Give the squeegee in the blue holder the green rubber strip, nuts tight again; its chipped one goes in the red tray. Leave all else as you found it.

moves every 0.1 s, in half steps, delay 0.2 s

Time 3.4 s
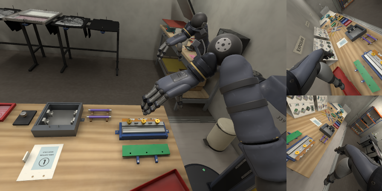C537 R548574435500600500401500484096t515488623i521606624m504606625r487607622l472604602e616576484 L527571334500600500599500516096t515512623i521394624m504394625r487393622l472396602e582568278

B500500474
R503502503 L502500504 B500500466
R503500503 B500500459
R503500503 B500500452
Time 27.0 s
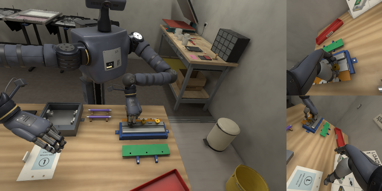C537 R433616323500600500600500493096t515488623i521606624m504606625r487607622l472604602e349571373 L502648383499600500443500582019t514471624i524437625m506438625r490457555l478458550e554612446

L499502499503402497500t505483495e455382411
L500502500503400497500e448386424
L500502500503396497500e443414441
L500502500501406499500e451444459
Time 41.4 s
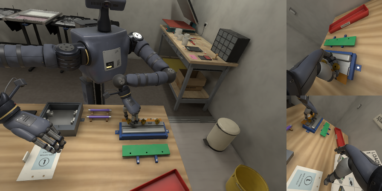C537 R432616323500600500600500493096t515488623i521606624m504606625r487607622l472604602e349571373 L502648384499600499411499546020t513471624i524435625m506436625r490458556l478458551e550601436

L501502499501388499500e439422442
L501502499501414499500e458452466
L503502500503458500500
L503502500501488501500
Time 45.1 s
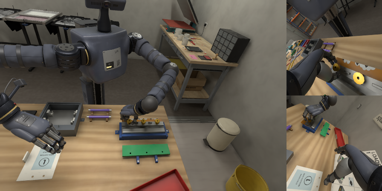C537 R432616323500600500600500493096t515488623i521606624m504606625r487607622l472604602e349571373 L502647383499600500580500440027t515475625i524432626m506433626r490460566l479461559e554593437

L501504501500478500500t501494498i499503499m500502499
L501504501500436500500t501489497i499504498m500505498r500500497l500499498e544504547
L503504500500402500500t502484496i499506498m500506497l501500497
L504502501500390500500r500500497l501500497e565496580
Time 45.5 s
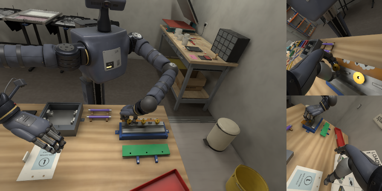C537 R432616323500600500600500493096t515488623i521606624m504606625r487607622l472604602e349571373 L502647383500600500589500455020t514473624i524437626m506437626r490460565l479461559e556593439

L501502501500392500500t503487496r500500497l501499498
L501502501499400501500i499507498r500500497l500500498
L500502500499408501500t503488497r500500497l500500498e537454551
L500502500500416500500
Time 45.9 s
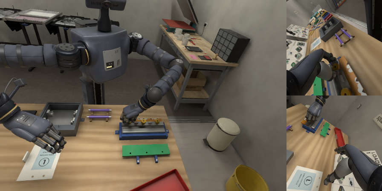C537 R433616323500600500600500493096t515488623i521606624m504606625r487607622l472604602e349571373 L502648383501600500596499530019t514471624i524437626m506437625r490460561l479460555e567591454

L500502503500424500500r500499497l500499498e513456518
L500502503500428500500e509506520
L500502503500424500500e502546516
L499502501499418499500t504487497r499499498l500499498
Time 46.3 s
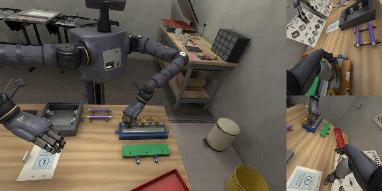C537 R432616323500600500600500493096t515488623i521606624m504606625r487607622l472604602e349572373 L502648383500600501564499577019t514472624i524437626m506437625r490459558l479460553e571584459

L499502501499410499500
L500502500499400499500
L499502499500392500500r500498499
L499502499500388500500
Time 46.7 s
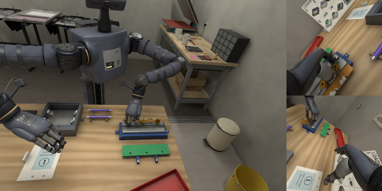C537 R433616323500600500600500493096t515488623i521606624m504606625r487607622l472604602e349571373 L502647383500600500505500600019t515471624i524436626m506437625r490458556l478459551e568595457

L499502499499388499500
L499502499500388497500e427516414
L499502499501388499500e427488414
L499502499501390499500e433448417
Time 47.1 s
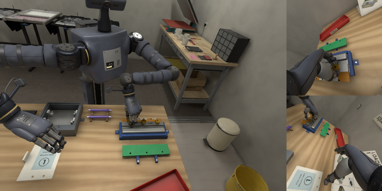C537 R433616323500600500600500493096t515488623i521606624m504606625r487607622l472604602e349571373 L502647383499600499439500579019t515472624i524437626m506437625r490457556l478459551e559603447

L499502501501392499500e440414424
L500502500501390499500e437410432
L500500500503398500500e446432452
L500492500503438500500
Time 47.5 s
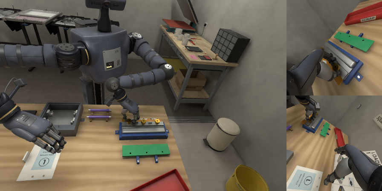C537 R432616323500600500600500493096t515488623i521606624m504606625r487607622l472604602e349571373 L502648383500600498400500502019t516472624i524437626m506438625r490457556l478459551e543589427

L500488500503478500500e486478489
L500490500
hold
Lt500487496m500505498
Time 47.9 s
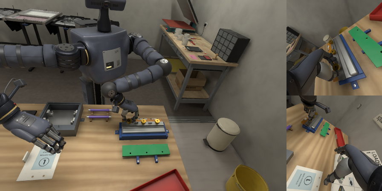C537 R433616323500600500600500493096t515488623i521606624m504606625r487607622l472604602e349571373 L502646383500600499403500474019t517472624i524436626m506438625r490457556l478459551e539584424

Lt500489497m500504499
L500496503500504500500t500487497
L497480506500516500500m500505498
L493464513500530500500
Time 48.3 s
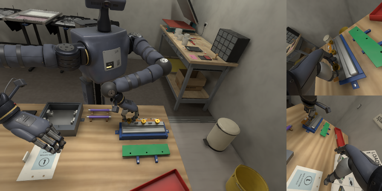C537 R432616323500600500600500493096t515488623i521606624m504606625r487607622l472604602e349571373 L502645383500600500403500475019t516472624i524437626m506438625r490457556l478459551e539583424

L484470529500538500500
L474484542500540500500
L472494547500538500500
L472498550500538500500
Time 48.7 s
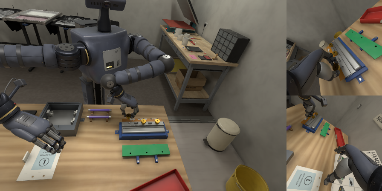C537 R432616323500600500600500493096t515488623i521606624m504606625r487607622l472604602e349571373 L499639389500600500400500500019t516472625i524437626m507438625r490457556l478459551e542578426

L472504550501538499500e510510504
L472510547501538499500e507522504
L474520542501538501500e507538507
L478532535501538501500e509542508
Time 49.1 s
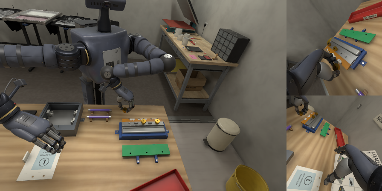C537 R432616323500600500600500493096t515488623i521606624m504606625r487607622l472604602e349572373 L493640399501600500404501528019t516472625i524437626m507438625r490457556l478459551e543579427

L485540524500534500500e509536508
L493530513500522500500e507522507
hold
L500504500
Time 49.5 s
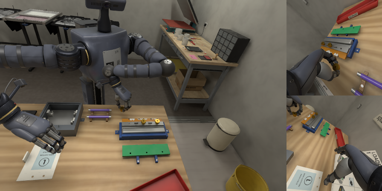C537 R433616323500600500600500493096t515488623i521606624m504606625r487607622l472604602e349572373 L490646404500600500413500549019t516472625i524437626m507438625r490457556l478459551e545586428

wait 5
L501500501
hold
hold
L500504500500502500500
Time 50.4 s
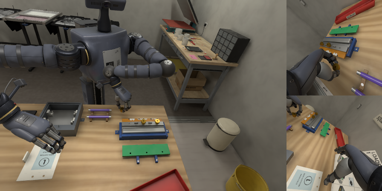C537 R432616323500600500600500493096t515488623i521606624m504606625r487607622l472604602e349571373 L490646404500600500413500550019t516472625i524437626m507438625r490457556l478459551e545586429

L504514498500504500500e509520508
L508526500500508500500e512540517
L508536500500510500500e512548519
L508540500500510500500e510548521
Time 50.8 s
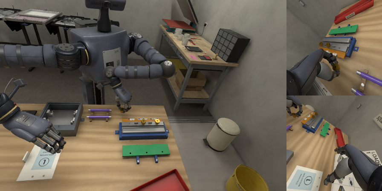C537 R432616323500600500600500493096t515488623i521606624m504606625r487607622l472604602e349572373 L490649404500600500415500553019t516472625i524437626m507438625r490457556l478459551e547590430

L504538498500508500500e509546520
L501534501499508499500e506546520
L500526500499510499500e506534517
L500518500500510500500e506524514
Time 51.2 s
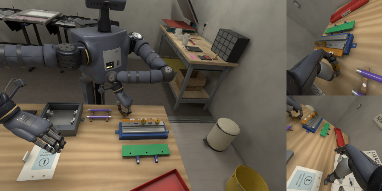C537 R432616323500600500600500493096t515488623i521606624m504606625r487607622l472604602e349571373 L491657404500600500419500558019t516472625i524437626m507438625r490457556l478459551e549600434

L500510500
hold
hold
hold
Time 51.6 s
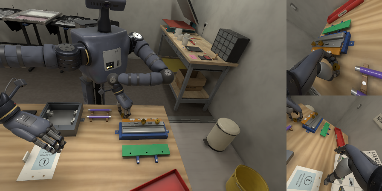C537 R433616323500600500600500493096t515488623i521606624m504606625r487607622l472604602e349572373 L491659404500600500422500562019t516472624i524437626m507438625r490457556l478459551e549603436

Lt500493498i499504499m500502499e502508504
L499504501500502500500t501500500i500501500m500501500
Lt500502500i500499500m500499500e500518508
L500498500t500503500i500497500m500497500
L500478500500512500500t500503500i500496500m500496500
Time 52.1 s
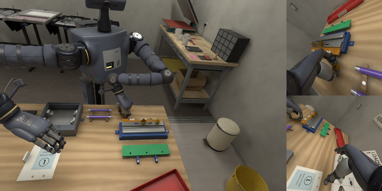C537 R433616323500600500600500493096t515488623i521606624m504606625r487607622l472604602e349572373 L491659404500600500422500562020t515472624i524436626m507437625r490457556l478459551e549604437

L500454500500528500500t500506500i500492500m500492500r500501502l500501501e524450501
L504432498500536500500t500504500i500494500r500502505l501503503e534444510
L514422494500536500500r500501504l501502505
L536434482500536500500r500502506
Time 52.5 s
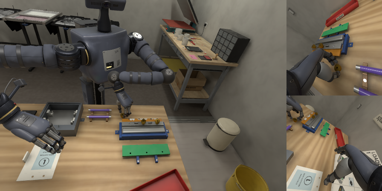C537 R432616323500600500600500493096t515488623i521606624m504606625r487607622l472604602e349571373 L491652404501600500431500572032t515478625i524429626m507431625r490457557l478459552e553598438

L558454467500536500500i499500500r500501505l500500502
L574478457499536501500r500501504l500500502
L581494452499536501500
L582502454500538500500r500500502l500500502
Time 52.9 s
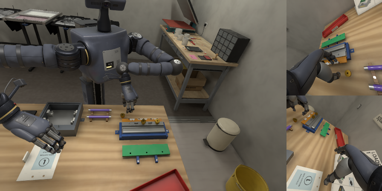C537 R432616323500600500600500493096t515488623i521606624m504606625r487607622l472604602e349571373 L500640399501600500452500588036t515479625i524427626m507428625r490460564l479461556e566588451

L579506454500538500500e535480574
L567516461500536500500l501500502e526488560
L551528469500536500500e518498545
L529538484499536501500e511508532
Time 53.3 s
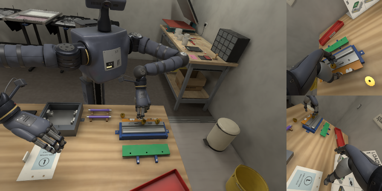C537 R433615323500600500600500493096t515488623i521606624m504606625r487607622l472604602e349571373 L517640389500600500478500598036t515479625i523427626m507428625r490460566l478461558e574584466

L511536494499538501500
L499526501500550500500
L497512503501564499500
L501502501500570500500
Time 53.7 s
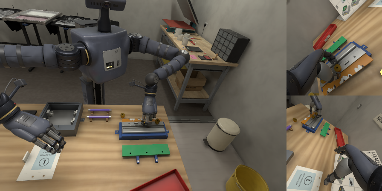C537 R433616323500600500600500493096t515488623i521606624m504606625r487607622l472604602e349571373 L522647386500600500506500600036t515479625i523427626m507428625r490460566l479461559e576584472

L501500499500570500500
L501500499500568500500
L500500500500568500500e497528492
L499502501499574501500e491568486
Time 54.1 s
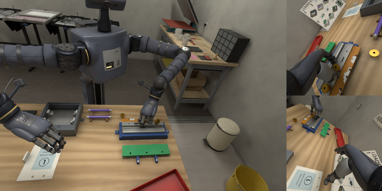C537 R433616323500600500600500493096t515488623i521606624m504606625r487607622l472604602e349571373 L522647386501600501553499585036t515479625i523427626m507428625r490460566l479461559e576580471

L499502501499586501500e482576469
L499502501500598500500
L499502499500608500500
L499502499500612500500
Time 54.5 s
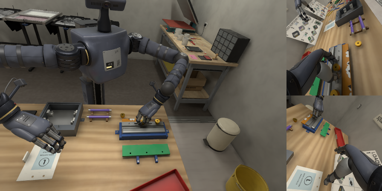C537 R433616323500600500600500493096t515488623i521606624m504606625r487607622l472604602e349572373 L522647386500600500591500542036t515479625i523427626m507428625r490460566l479461559e572592465

L499502499500614500500e448492407
L500502500500616497500e442472404
L500500500500616497500
L501502501500616497500e438476423
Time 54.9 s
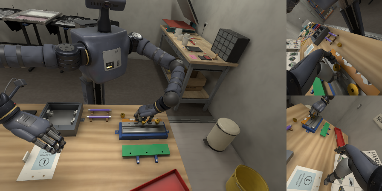C537 R433616323500600500600500493096t515488623i521606624m504606625r487607622l472604602e349571373 L522647386499600500593501463036t515479625i523427626m507428625r490460566l479461559e562592446

L501502501500614497500
L503502500500604497500
L503502500500564497500
L503502500500524497500
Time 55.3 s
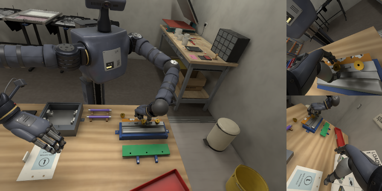C537 R432616323500600500600500493096t515488623i521606624m504606625r487607622l472604602e349572373 L522647386499600500544500410036t515479625i523427626m507428625r490460566l479461559e553589435

L503500500500504497500
hold
L500502500t500494500i500507500m500505500
L500506500t500487500i500513500m500512500
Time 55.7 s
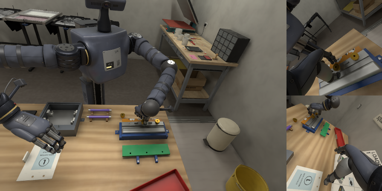C537 R433616323500600500600500493096t515488623i521606624m504606625r487607622l472604602e349572373 L522647386500600500517500401036t515479625i523427626m507428625r490460566l479461559e549587432

L500508500499498499500t500493500i500507500m500506500
L501508501t500494499i500504499m500503499r500500499l500500499
L501506501500500500500t501488496i499506497m499504497r500500497l500500498
Lt502481494i499509497m499507497l501500497
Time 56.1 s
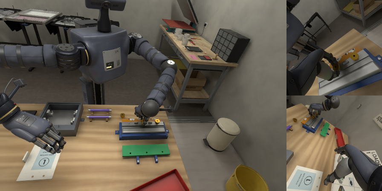C537 R432616323500600500600500493096t515488623i521606624m504606625r487607622l472604602e349572373 L522648386501600500518499402022t515472625i524435626m507435626r490460566l479461559e549588432

L500502500500490500500r500500497e503498503
L499502501500452500500i499509497m500507497r500500497l501499497e517502516
L500502503500414500500r500500497
L501502501499396501500t501488497i499506499m500505499r500500497l500500498
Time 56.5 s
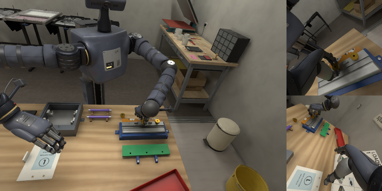C537 R432616323500600500600500493096t515488623i521606624m504606625r487607622l472604602e349571373 L522648386501600500524500403019t515470624i524436625m506435625r490460563l479461556e551588433

L501502501499394501500t501486496i499507498r500500497l500500498e556518563
L500502500500394500500t502484495i498508498m500507498l500500498
L500504500500392500500t503482495i498509497m500508497r500499497l500499498e558508582
L500502500499392501500
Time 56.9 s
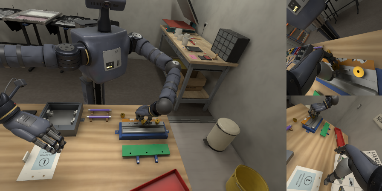C537 R433616323500600500600500493096t515488623i521606624m504606625r487607622l472604602e349571373 L522648386501600500583499445019t514470624i524437625m506435625r490460559l479461553e561592445

L500502500497394500500l500499499e549498588
L500502500497394500500r499499499l500499499
L501502499499396501500t502484495i499508497e535472574
L501502499499410501500t503482494i498509497r499499499l500499499e524456550
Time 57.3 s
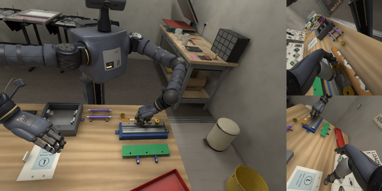C537 R433616323500600500600500493096t515488623i521606624m504606625r487607622l472604602e349571373 L522648386501600500598499520019t515470624i524437625m507435625r490459557l479459552e572591464

L501504499500424500500r500499499
L501504499500430500500e508454515
L501502499500432500500t502485496i499508498e504454507
L501502499499432501500t502483494i499509497r500499500
